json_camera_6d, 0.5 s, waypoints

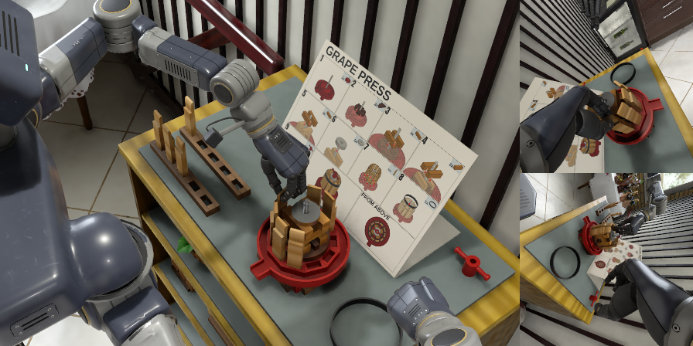R 253 227 1009, 46 29 84, -59 -60 54, 29, tips 15 16 125, 15 77 125, 6 43 74, -10 41 66, -21 39 60. L 44 38 1256, 3 67 74, -80 -43 42, 2, tips 14 -37 124, 21 -53 125, 6 -54 125, -10 -43 56, -22 -42 51. Base. Camera 1143, 0 -66 -75
{"right": {"position": [0.253, 0.227, 1.009], "rotation": [-0.661, 0.743, 0.106, -0.591, -0.603, 0.536], "gripper": 0.029, "thumb": [0.015, 0.016, 0.125], "index": [0.015, 0.077, 0.125], "middle": [0.006, 0.043, 0.074], "ring": [-0.010, 0.041, 0.066], "little": [-0.021, 0.039, 0.060]}, "left": {"position": [0.044, 0.038, 1.256], "rotation": [-0.598, 0.608, -0.522, -0.801, -0.428, 0.419], "gripper": 0.002, "thumb": [0.014, -0.037, 0.124], "index": [0.021, -0.053, 0.125], "middle": [0.006, -0.054, 0.125], "ring": [-0.010, -0.043, 0.056], "little": [-0.022, -0.042, 0.051]}, "base": [0.000, 0.000, 0.000]}

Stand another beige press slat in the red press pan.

{"right": {"position": [0.253, 0.227, 1.009], "rotation": [-0.661, 0.743, 0.106, -0.591, -0.602, 0.537], "gripper": 0.029, "thumb": [0.015, 0.017, 0.125], "index": [0.015, 0.076, 0.125], "middle": [0.006, 0.044, 0.074], "ring": [-0.010, 0.041, 0.065], "little": [-0.021, 0.038, 0.060]}, "left": {"position": [0.044, 0.047, 1.267], "rotation": [-0.599, 0.608, -0.521, -0.800, -0.429, 0.419], "gripper": 0.000, "thumb": [0.015, -0.065, 0.111], "index": [0.020, -0.039, 0.119], "middle": [0.005, -0.040, 0.118], "ring": [-0.011, -0.042, 0.056], "little": [-0.022, -0.042, 0.051]}, "base": [0.000, 0.000, 0.000]}
